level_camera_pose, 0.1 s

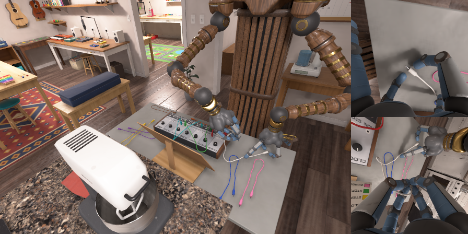R 247 655 689, 56 82 -11, 43 -41 -80, 4, tips 0 -10 177, 14 0 179, 0 14 179, -10 1 178. L 482 872 761, 0 100 0, 27 0 -96, 32, tips 0 27 163, 146 0 157, 0 -25 163, -146 0 157. Base. Camera 879, -5 59 80, 100 9 0
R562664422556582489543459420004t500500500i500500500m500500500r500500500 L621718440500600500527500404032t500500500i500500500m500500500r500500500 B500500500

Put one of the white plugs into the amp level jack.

R562664422556582489543459420000t500524483i459505467m502458466r538500469 L621719441500600500527500404024t500495500m500505500
